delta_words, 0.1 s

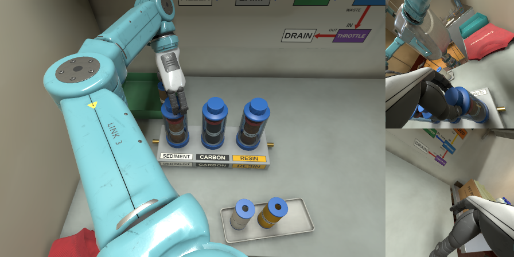R 514 413 138, 0 100 0, 53 0 85, 96, tips 15 -12 123, 21 106 124, 4 106 125. L -62 455 405, -1 100 0, -41 0 91, 40, tips 14 -19 124, 21 -73 125, 4 -75 125. Base. Camera 671, -2 82 58, 100 2 0

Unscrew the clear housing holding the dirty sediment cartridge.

R right 0 L left 1 near 1 ccw 24 close 20t504465489i499522494m500512497 B500500500
